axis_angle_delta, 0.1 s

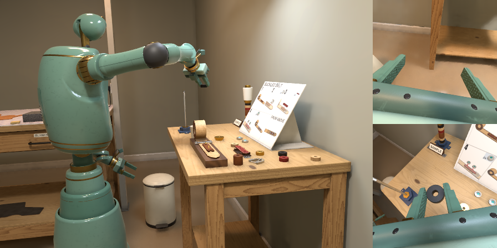R 586 -194 1132, 61 41 -68, 56 -83 0, 33. L 295 226 599, 81 -22 -54, -33 -94 -12, 110. Base. Camera -79 -1557 1201, 38 91 -17, 92 -39 -4

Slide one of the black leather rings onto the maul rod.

right position: -1.6 5.7 0.2; rotation: 0.00 0.00 1.00 7.0; gripper: 2.2
base: 0.0 0.0 0.0
